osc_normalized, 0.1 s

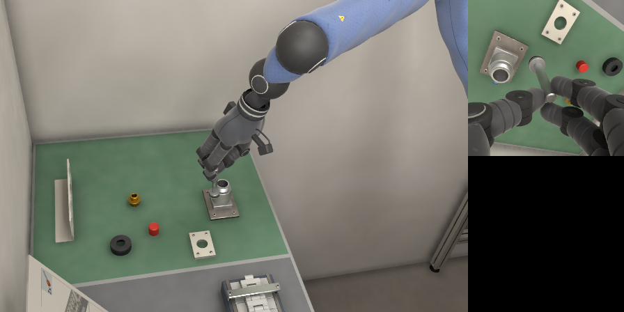R 720 -281 184, 32 1 -95, 55 81 20, 0, tips 0 -11 176, 15 14 178, -15 5 175. Base. Camera 522 580 1007, 14 -73 -66, -96 -26 9

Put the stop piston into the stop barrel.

[-0.003, -0.115, -0.006, 0.008, 0.006, -0.036, 1.00, 0.000, 0.000, 0.000, 0.000, 0.000, 0.000, 0.000, 0.000, 0.000, 0.000, 0.000, 0.000]
